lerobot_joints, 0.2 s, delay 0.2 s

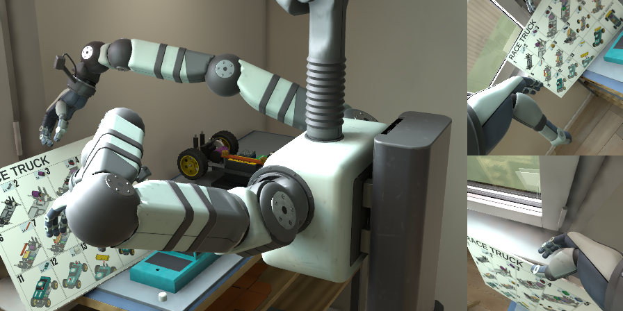R joints 118 -7 39 29 25 -61 21, 664 36 292, -26 65 -71, 89 -12 -43, 24, tips 12 21 105, 20 58 106, 5 57 105, -8 34 56. L joints 151 69 60 138 73 -3 -31, 403 258 213, 0 1 -100, -98 17 0, 81, tips 13 16 99, 17 -95 101, 4 -96 102, -11 -96 99. Torso joints 676. Base. Camera -376 1082 772, 46 -82 -35, -87 -49 -1
{"right_j1.pos": 118.5, "right_j2.pos": -7.1, "right_j3.pos": 39.0, "right_j4.pos": 28.9, "right_j5.pos": 25.1, "right_j6.pos": -61.3, "right_j7.pos": 20.5, "right_grip.pos": 30, "right_thumb_x.pos": 12.2, "right_thumb_y.pos": 21.0, "right_thumb_z.pos": 104.7, "right_index_x.pos": 19.7, "right_index_y.pos": 57.9, "right_index_z.pos": 105.5, "right_middle_x.pos": 5.4, "right_middle_y.pos": 57.4, "right_middle_z.pos": 104.9, "right_ring_x.pos": -8.3, "right_ring_y.pos": 34.1, "right_ring_z.pos": 55.7, "left_j1.pos": 151.3, "left_j2.pos": 68.6, "left_j3.pos": 59.5, "left_j4.pos": 138.0, "left_j5.pos": 73.5, "left_j6.pos": -2.8, "left_j7.pos": -31.1, "left_grip.pos": 100, "left_thumb_x.pos": 13.0, "left_thumb_y.pos": 16.2, "left_thumb_z.pos": 99.5, "left_index_x.pos": 17.5, "left_index_y.pos": -95.1, "left_index_z.pos": 100.8, "left_middle_x.pos": 3.6, "left_middle_y.pos": -95.9, "left_middle_z.pos": 101.8, "left_ring_x.pos": -10.5, "left_ring_y.pos": -95.9, "left_ring_z.pos": 98.8, "t1.pos": 675.8, "forward.pos": 0.0, "left.pos": 0.0, "turn_left.pos": 0.0}

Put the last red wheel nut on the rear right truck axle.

{"right_j1.pos": 123.6, "right_j2.pos": -5.4, "right_j3.pos": 41.0, "right_j4.pos": 34.1, "right_j5.pos": 27.7, "right_j6.pos": -61.0, "right_j7.pos": 20.3, "right_grip.pos": 30, "right_thumb_x.pos": 12.2, "right_thumb_y.pos": 20.4, "right_thumb_z.pos": 104.8, "right_index_x.pos": 19.2, "right_index_y.pos": 58.5, "right_index_z.pos": 105.6, "right_middle_x.pos": 5.1, "right_middle_y.pos": 56.7, "right_middle_z.pos": 104.3, "right_ring_x.pos": -8.3, "right_ring_y.pos": 34.0, "right_ring_z.pos": 56.4, "left_j1.pos": 151.4, "left_j2.pos": 68.6, "left_j3.pos": 59.5, "left_j4.pos": 138.1, "left_j5.pos": 73.5, "left_j6.pos": -2.8, "left_j7.pos": -30.9, "left_grip.pos": 100, "left_thumb_x.pos": 13.0, "left_thumb_y.pos": 16.4, "left_thumb_z.pos": 99.4, "left_index_x.pos": 17.6, "left_index_y.pos": -95.5, "left_index_z.pos": 100.4, "left_middle_x.pos": 3.4, "left_middle_y.pos": -96.5, "left_middle_z.pos": 101.3, "left_ring_x.pos": -10.5, "left_ring_y.pos": -96.1, "left_ring_z.pos": 99.4, "t1.pos": 675.9, "forward.pos": 0.0, "left.pos": 0.1, "turn_left.pos": 0.0}
